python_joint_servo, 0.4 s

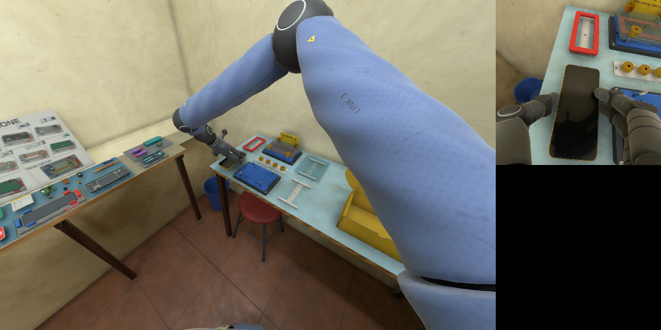R joints 115 -16 -127 84 -73 1 -58, 839 179 37, 49 -33 -81, -45 -89 8, 65, tips 0 -45 176, 15 38 177, -15 47 178. Torso joints 556. Base. Camera 141 10 581, 76 9 -64, 12 -99 0
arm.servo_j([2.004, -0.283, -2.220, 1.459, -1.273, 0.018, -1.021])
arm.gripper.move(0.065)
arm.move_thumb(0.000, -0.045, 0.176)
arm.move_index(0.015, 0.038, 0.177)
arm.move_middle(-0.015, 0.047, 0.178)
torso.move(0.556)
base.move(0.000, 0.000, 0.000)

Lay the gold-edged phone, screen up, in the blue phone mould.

arm.servo_j([2.020, -0.276, -2.208, 1.466, -1.281, 0.028, -1.026])
arm.gripper.move(0.050)
arm.move_thumb(0.000, -0.038, 0.175)
arm.move_middle(-0.015, 0.037, 0.177)
